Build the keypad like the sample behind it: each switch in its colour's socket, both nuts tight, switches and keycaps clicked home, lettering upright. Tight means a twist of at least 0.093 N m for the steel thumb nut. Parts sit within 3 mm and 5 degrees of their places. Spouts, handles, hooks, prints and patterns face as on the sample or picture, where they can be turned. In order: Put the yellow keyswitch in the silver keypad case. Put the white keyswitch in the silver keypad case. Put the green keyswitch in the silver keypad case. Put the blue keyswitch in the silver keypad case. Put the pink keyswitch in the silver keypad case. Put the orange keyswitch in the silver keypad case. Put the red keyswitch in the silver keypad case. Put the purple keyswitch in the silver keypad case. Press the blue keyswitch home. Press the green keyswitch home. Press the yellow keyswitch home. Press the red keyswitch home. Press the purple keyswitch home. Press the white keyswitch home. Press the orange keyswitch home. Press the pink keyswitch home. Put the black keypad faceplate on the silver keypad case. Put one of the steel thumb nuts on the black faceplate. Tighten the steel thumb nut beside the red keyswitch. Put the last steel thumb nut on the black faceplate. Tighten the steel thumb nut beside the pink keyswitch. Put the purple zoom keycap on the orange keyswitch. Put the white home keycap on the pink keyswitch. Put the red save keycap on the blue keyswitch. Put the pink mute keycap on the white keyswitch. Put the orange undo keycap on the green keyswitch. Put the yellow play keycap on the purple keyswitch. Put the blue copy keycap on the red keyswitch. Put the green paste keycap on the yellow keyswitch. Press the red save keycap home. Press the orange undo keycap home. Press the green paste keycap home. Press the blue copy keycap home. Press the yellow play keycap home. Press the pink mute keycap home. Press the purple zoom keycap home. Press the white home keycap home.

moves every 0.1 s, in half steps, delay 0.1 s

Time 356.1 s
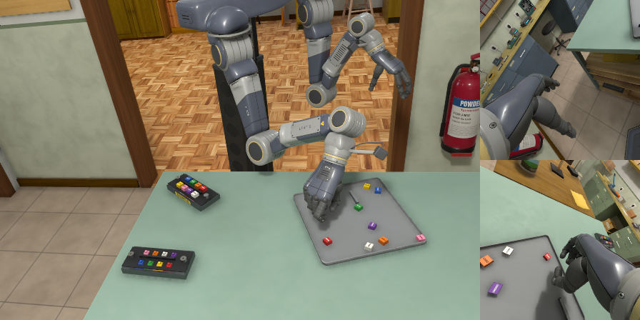C534 R538677444499600500436499423010t517529606i518564608m506543574r490540566l479539560e501660507 L602658569500600500427500569096t515512623i521394624m504394625r487393622l472396602e553673610

R601524509500488498500
R577540507500492498500
R542538505500496498500
R514526503
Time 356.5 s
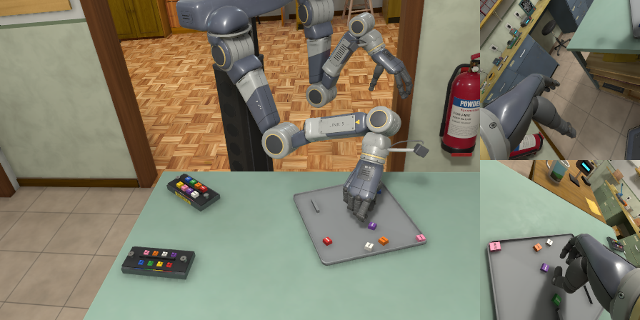C534 R558683446499600500442499419010t517529606i518564608m506543574r490540566l479539560e510656507 L602658569500600500427500569096t515512623i521394624m504394625r487393622l472396602e553673610

hold
R496502500
hold
hold
